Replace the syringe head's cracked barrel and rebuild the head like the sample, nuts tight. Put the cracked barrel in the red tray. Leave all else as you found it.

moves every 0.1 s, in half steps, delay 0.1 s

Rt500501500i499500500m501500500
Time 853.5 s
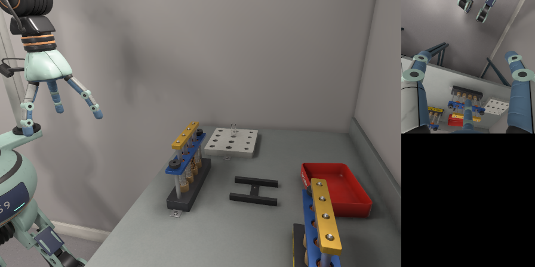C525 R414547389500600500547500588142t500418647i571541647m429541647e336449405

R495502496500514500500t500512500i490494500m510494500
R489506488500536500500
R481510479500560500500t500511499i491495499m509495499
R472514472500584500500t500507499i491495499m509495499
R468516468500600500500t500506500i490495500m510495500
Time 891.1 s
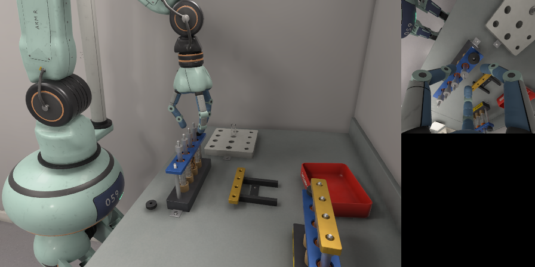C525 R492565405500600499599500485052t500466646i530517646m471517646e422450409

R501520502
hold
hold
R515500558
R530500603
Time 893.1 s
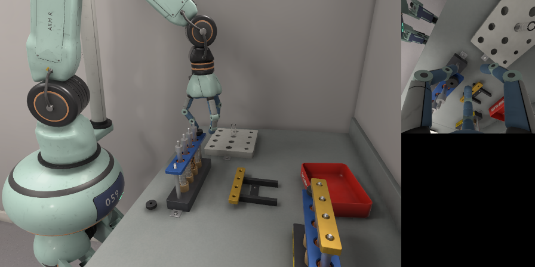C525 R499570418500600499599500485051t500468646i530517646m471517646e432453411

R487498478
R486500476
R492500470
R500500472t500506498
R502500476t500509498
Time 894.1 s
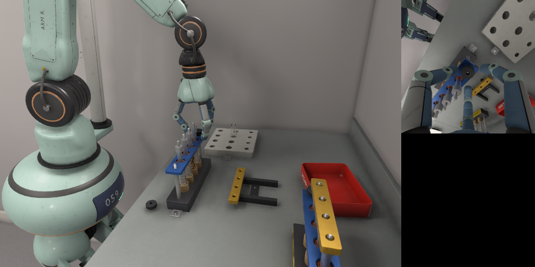C525 R493570412501600500599499485050t500470645i530517646m471517646e428451409

R529500478
R502498460
R486500476
R484500477
R493500472t500504499
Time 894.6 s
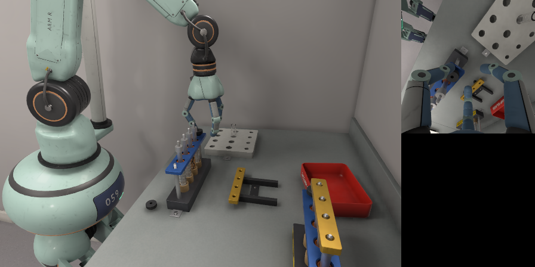C525 R498570414500600500599500484055t500463647i530517646m471517646e432452410

R500500472t500507499
R502500476t500509498
R480500486t500510498
R461502504t500510498
R493500548t500504499
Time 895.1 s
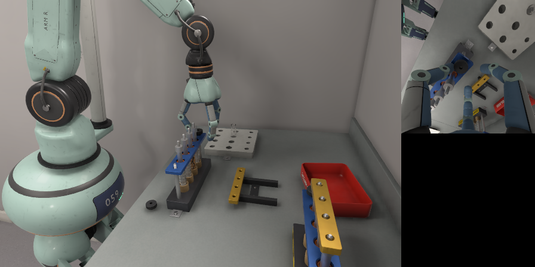C525 R496570407500600500599500484052t500466646i530517646m471517646e429452409

R537500580t500498500
R545502538t500496501
R526500478
R501498462
R486500476
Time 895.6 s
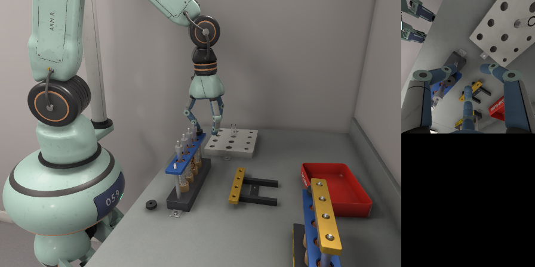C525 R500570415500600500599500485052t500467646i530517646m471517646e433453410

R486500476
R493500472t500504499
R500500472t500507499
R502500476t500509498
R480500489t500510498
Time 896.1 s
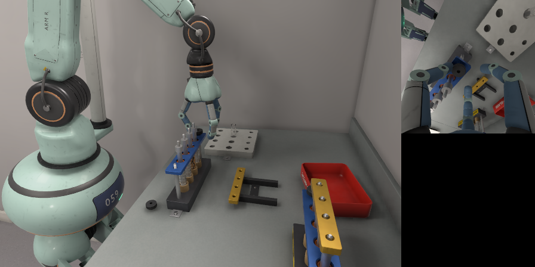C525 R497570409500600500599500484056t500460647i530517646m471517646e430452409

R462500506t500510498
R493500548t500504499
R538500577t500498500
R545502538t500496501
R526502478
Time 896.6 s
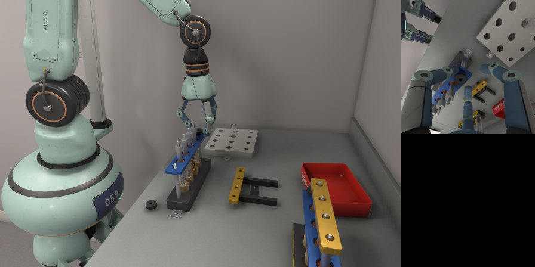C525 R496570417500600500599500485050t500469645i530517646m471517646e430452410

R501500462
R486498476
R486500476
R493500472t500504499
R500500472t500507499
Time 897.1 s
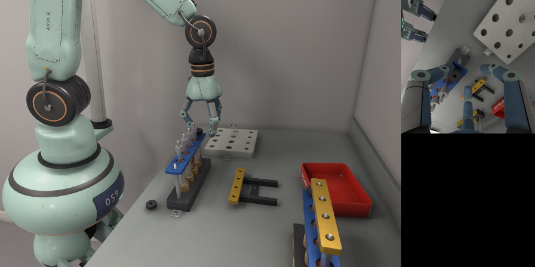C525 R498570412500600500599500484056t500461647i530517646m471517646e431452410

R500500477t500509498
R480500489t500510498
R464500505t500510498
R493500548t500504499
R536500578t500498500
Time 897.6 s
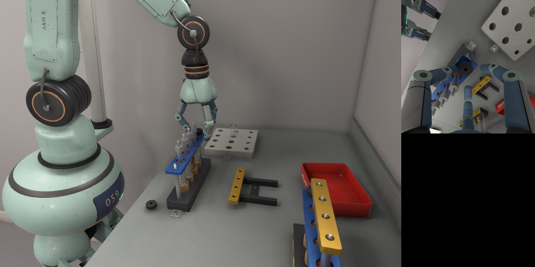C525 R493570408500600500599500485050t500469646i530517646m471517646e427451409

R544502537t500496501
R528502477
R503500461
R486498476
R484500477
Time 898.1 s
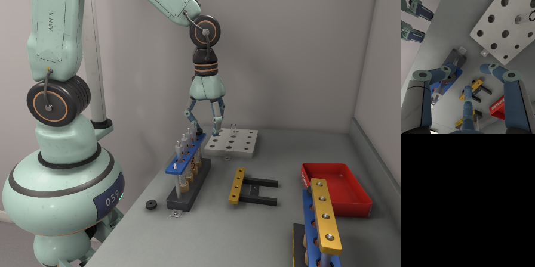C525 R500570414500600500599500484054t500464647i530517646m471517646e433453410

R490500471
R500500472t500506499
R504500475t500508498
R486500480t500509498
R469500486t500510498
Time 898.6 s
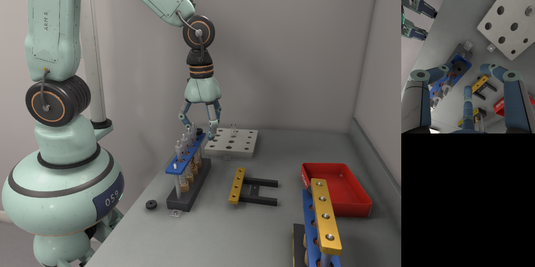C525 R497570408500600500599500484056t500461647i530517646m471517646e430452409

R474500492t500504499
R489500497t500499500
Rt500497501
Rt500497501
R501500509
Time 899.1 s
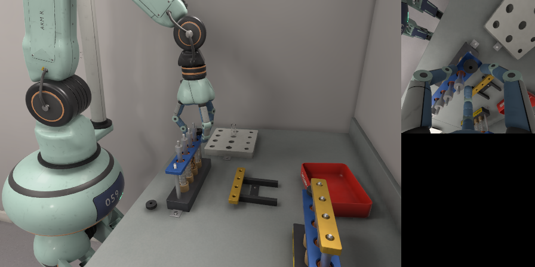C525 R493570406500600500599500485051t500468646i530517646m471517646e427451409

R512500557
R527500598
R535500549
R535500477
R514500457
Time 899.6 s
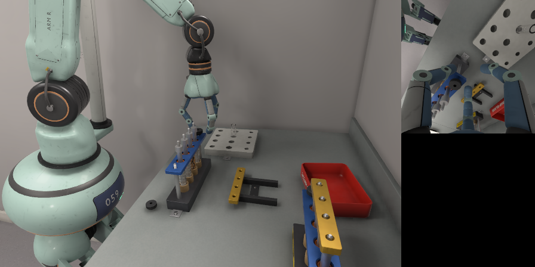C525 R497570418500600499599500485052t500466646i530517646m471517646e431452411

R492500474
R486500476
R491500473t500505499
R501502474t500507499
R503502477t500509498
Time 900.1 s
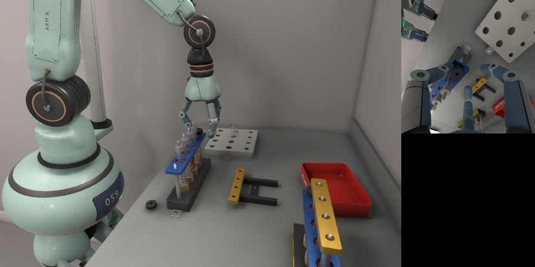C525 R497570411500600500599500484056t500460647i530517646m471517646e430452409

R480500486t500510498
R462500506t500510498
R492500551t500504499
R537500580t500498500
R544500537t500496501
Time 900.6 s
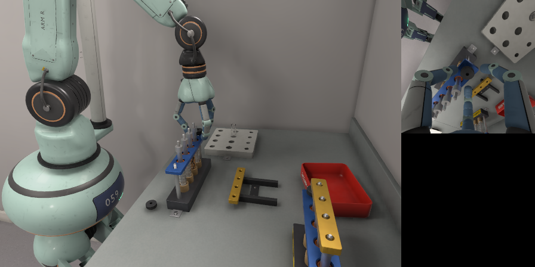C525 R494570412501600500599500485050t500470646i530517646m471517646e428451410

R527500475
R501500462
R486500476
R486500476
R493500472
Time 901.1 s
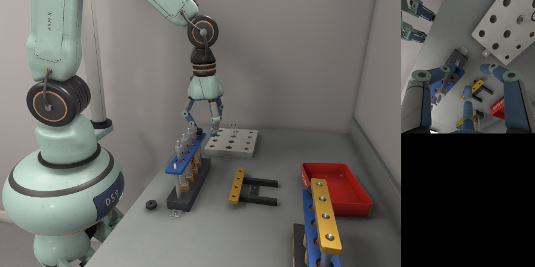C525 R498570414500600500599500484054t500463647i530517646m471517646e432452410

R501500474t500507499
R502500476t500509498
R479500487t500510498
R462500506t500510498
R494500550t500504499
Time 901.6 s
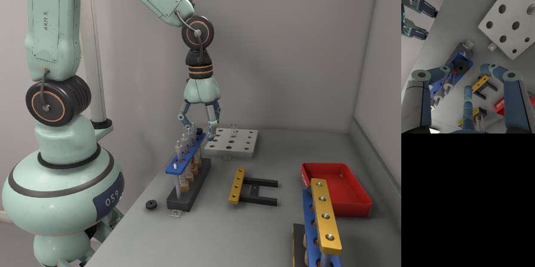C525 R495570407500600500599500484052t500466646i530517646m471517646e429452409

R537500580t500498500
R544502537t500496501
R527502475
R501500462
R487498478
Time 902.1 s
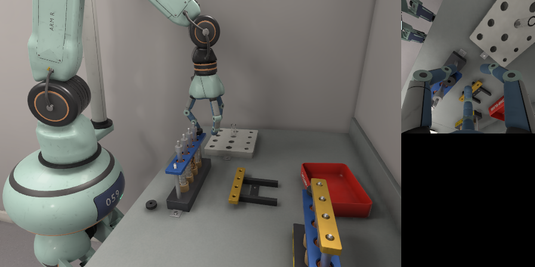C525 R500570415500600500599500485052t500467646i530517646m471517646e433453410

R486500476
R490500471t500504499
R500500472t500507499
R502500476t500508498
R481500488t500510498
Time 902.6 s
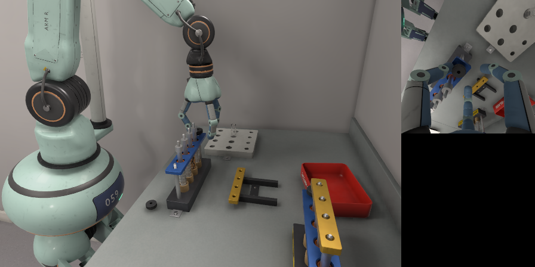C525 R497570409500600500599500484056t500460648i530517646m471517646e430452409

R462500506t500510498
R493500548t500504499
R536500578t500498500
R544502537t500496501
R528500477
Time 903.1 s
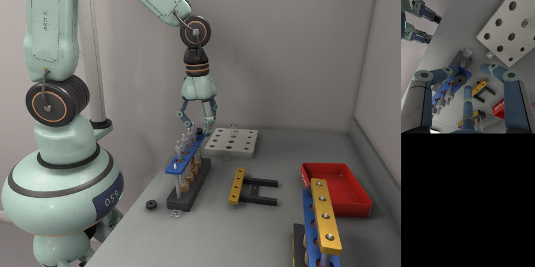C525 R496570417500600500599500485050t500469646i530517646m471517646e430452410

R503498461
R487500478
R484500477
R490500471t500504499
R499500470t500507499
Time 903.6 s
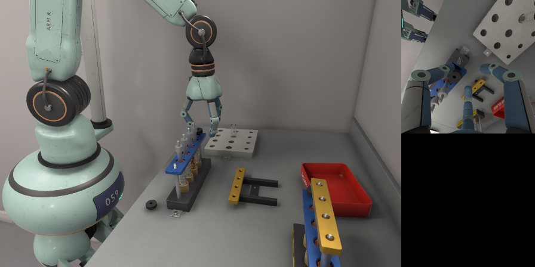C525 R498570412500600500599500484056t500461647i530517646m471517646e431452410

R502500476
R481502488t500510498
R462502506t500510498
R493498548t500504499
R536498578t500498500
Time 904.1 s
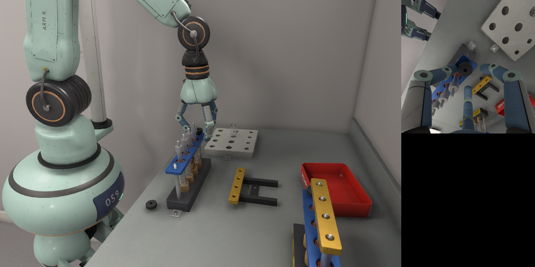C525 R493570408500600500599500485050t500469646i530517646m471517646e427451409

R545502538t500496501
R526502478
R501500462
R486498476
R486500476
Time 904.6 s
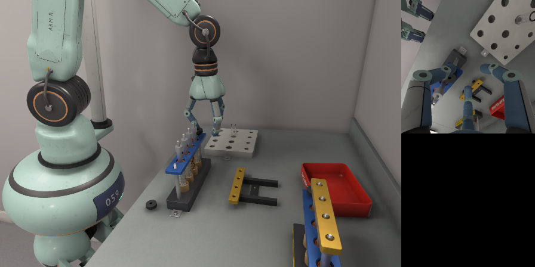C525 R500570414500600500599500484054t500464647i530517646m471517646e432453410

R493500472t500504499
R500500472t500507498
R502500476t500509498
R480500489t500510498
R462500506t500509498
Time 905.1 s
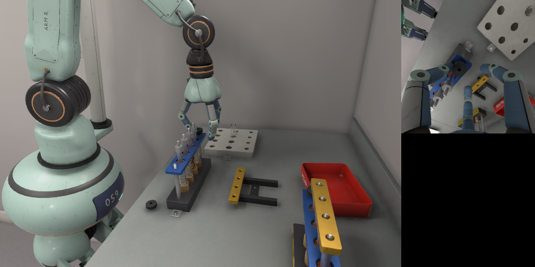C525 R497570408500600500599500484055t500461647i530517646m471517646e430452409

R493500548t500504499
R537500580t500498500
R545502538t500497501
R528502477t500497501
R502500460t500498501
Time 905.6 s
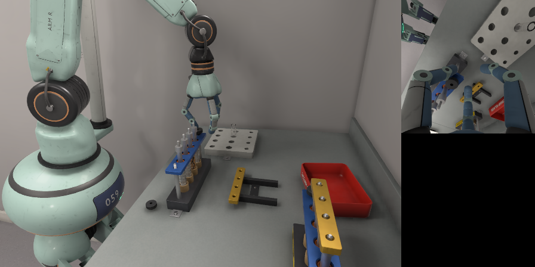C525 R499570418500600499599500485051t500468646i530517646m471517646e432453411

R486498476
R483500475
R490500471
R500500472t500506499
R504500475t500508498
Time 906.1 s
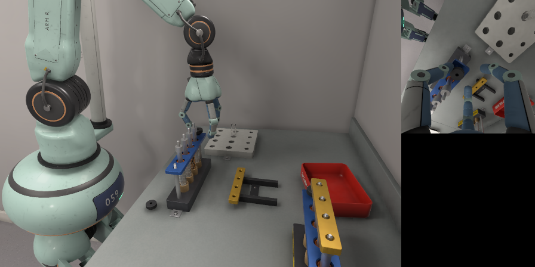C525 R497570411500600500599500484056t500460648i530517646m471517646e430452409

R486500480t500509498
R468500484t500510498
R473500493t500504499
Rt500499500
Rt500497501
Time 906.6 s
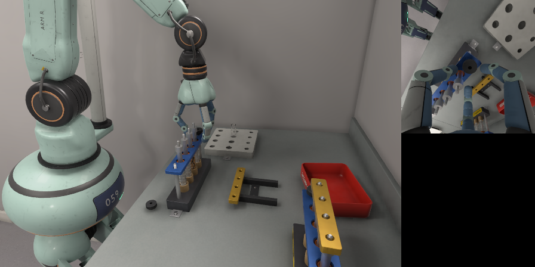C525 R493570406500600500599500485050t500470646i530517646m471517646e427451409

Rt500497501
R502500508
R513496550
R524492585
R527496542
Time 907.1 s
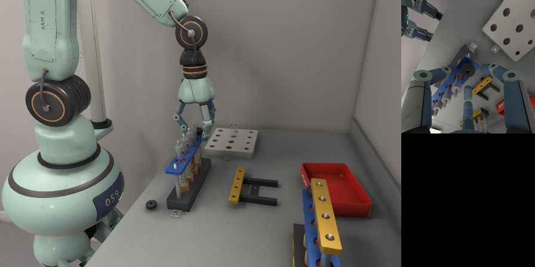C525 R494570411500600500599500485052t500466647i530517646m471517646e427451409

R524500481
R510502457
R495504468
R497504471t500505499
R498506473t500507498
